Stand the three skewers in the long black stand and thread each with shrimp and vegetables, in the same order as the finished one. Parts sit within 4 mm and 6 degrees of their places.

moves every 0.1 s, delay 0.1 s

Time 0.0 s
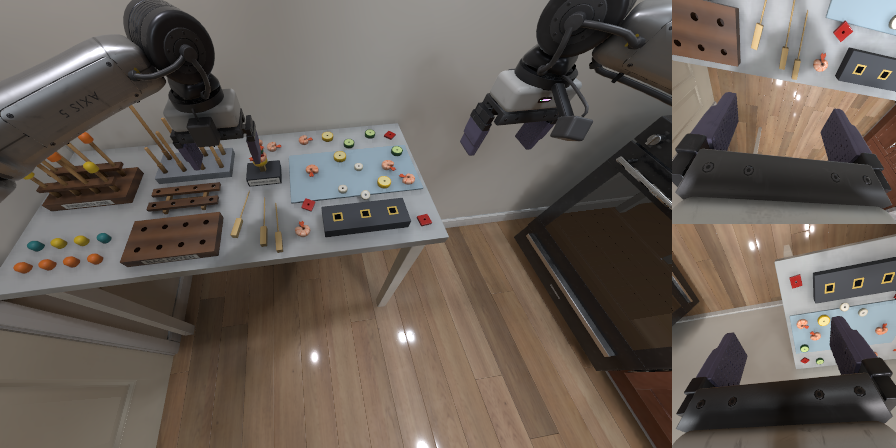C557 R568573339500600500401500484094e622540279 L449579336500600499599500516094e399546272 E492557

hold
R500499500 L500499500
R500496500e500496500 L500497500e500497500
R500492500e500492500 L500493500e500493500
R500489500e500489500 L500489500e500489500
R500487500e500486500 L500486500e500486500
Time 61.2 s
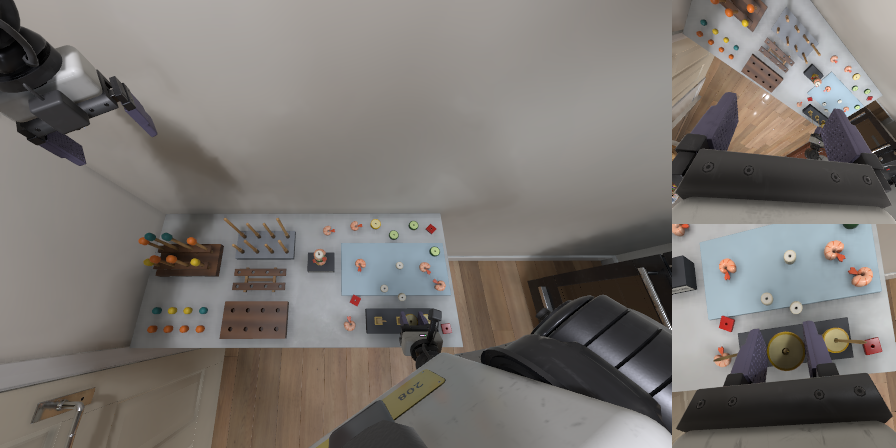C568 R554691254499574567600500501041e630631242 L416572315500600499586500550094e392538238 E470569

R500537500
R500531500
R500523500500500500509
R501512499
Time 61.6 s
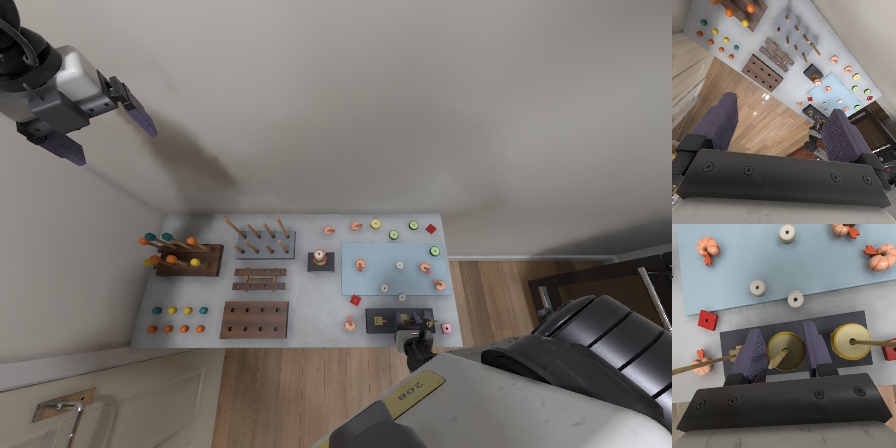C568 R554706255499574567600500501041e626635240 L416572315500600499586500550094e392538238 E470569

R500504499
R500500500
hold
hold
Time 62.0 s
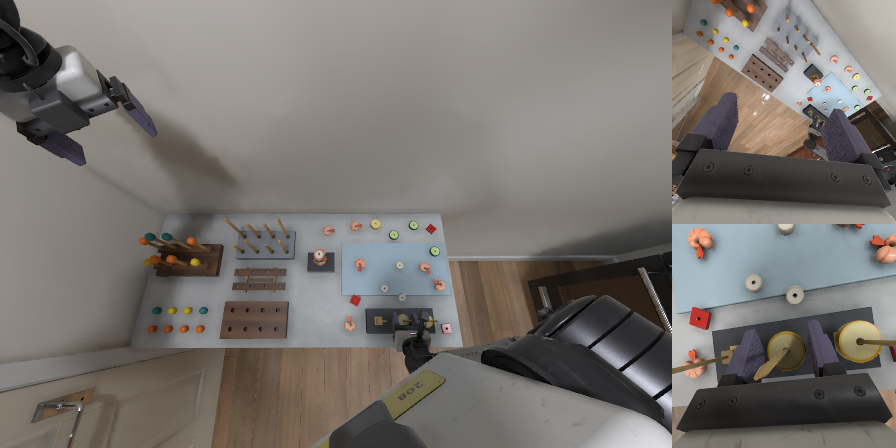C568 R554709254499574567600500501050e624636240 L416572315500600499586500550094e392538238 E470569

hold
hold
R500489499e503497504
R500476499
R500462499
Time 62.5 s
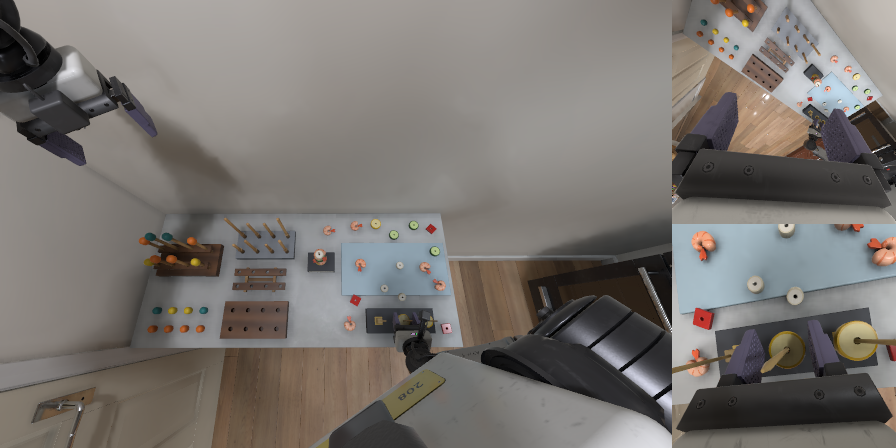C569 R556708252499574567600500501050e627637238 L418574313500600499587500550094e394540236 E470569

R500453499
R499451506
R497456518
R494476534
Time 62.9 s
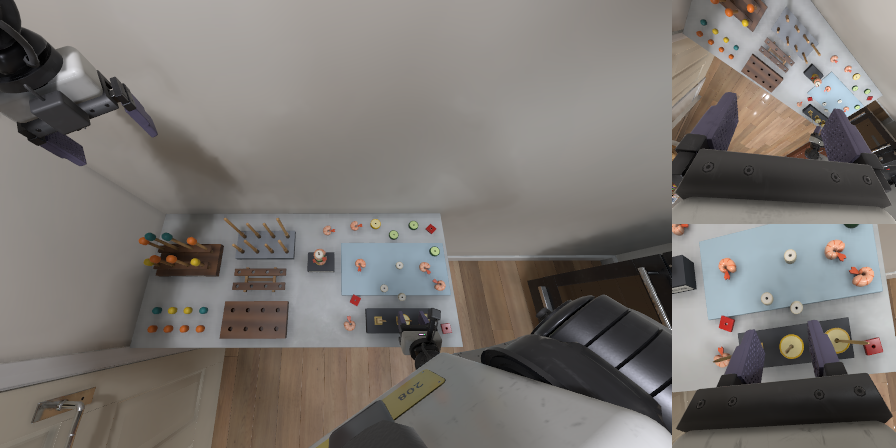C569 R556689253499574567600500501050e632633240 L418574313500600499587500550094e394541236 E470569

R492498547
R491510553
R491513553
R492514552
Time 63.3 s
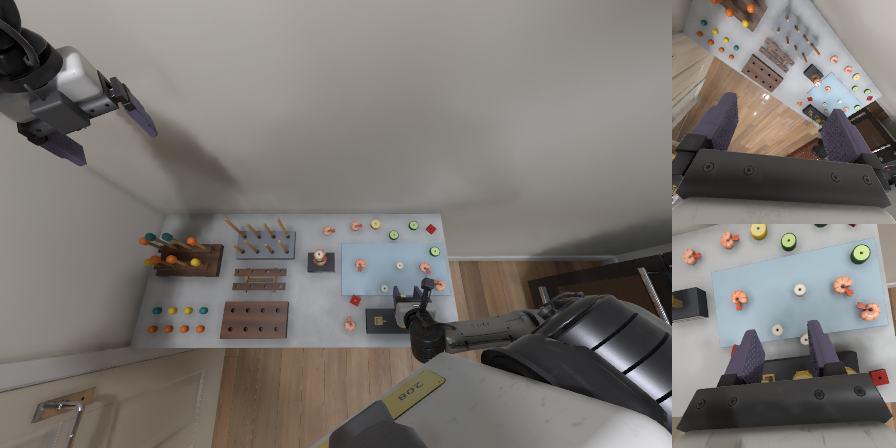C569 R552688273500574567600500501050e632633249 L418574313500600499587500550094e394541236 E470569

R492514553
R491513552
R491513552
R492514552
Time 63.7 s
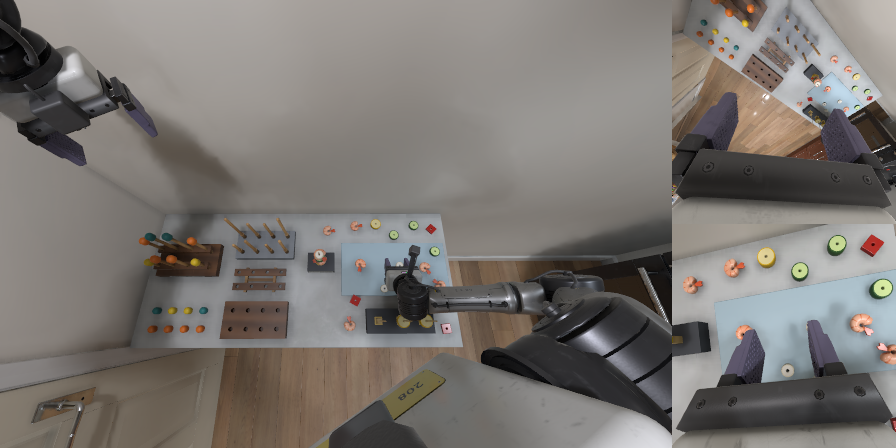C569 R549694295500574567600500501050e627634261 L418574313500600499587500550094e394541236 E470569

R492514552
R491513551
R491513551
R492514552
